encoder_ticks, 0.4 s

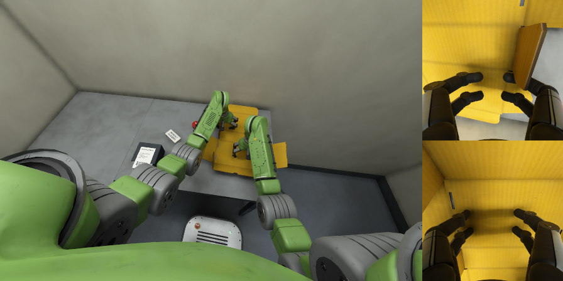R joints -14 -9 53 58 135 127 58, 495 -97 18, 1 0 -100, -1 100 0, 75, tips 19 -46 147, 18 46 147, -18 45 147, -18 -46 147. L joints -14 34 9 56 156 101 72, 659 17 29, 21 -18 -96, 4 98 -18, 30, tips 18 24 131, 18 -23 130, -18 -23 130, -18 23 131. Torso joints 765. Base. Head 10 58. Camera 100 12 748, 52 9 -85, 17 -98 0
1894,1949,2649,2710,3582,3497,2707,75,19,-46,147,18,46,147,-18,45,147,-18,-46,147,1884,2436,2145,2682,3824,3195,2872,30,18,24,131,18,-23,130,-18,-23,130,-18,23,131,765,0,0,2048,2163,2707

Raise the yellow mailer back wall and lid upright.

1895,1956,2632,2702,3591,3481,2712,58,19,-46,147,18,37,148,-18,45,147,-18,-39,147,1867,2285,2245,2859,3746,3329,2837,30,18,23,131,18,-23,130,-18,-23,130,-18,23,131,764,0,0,2048,2161,2707
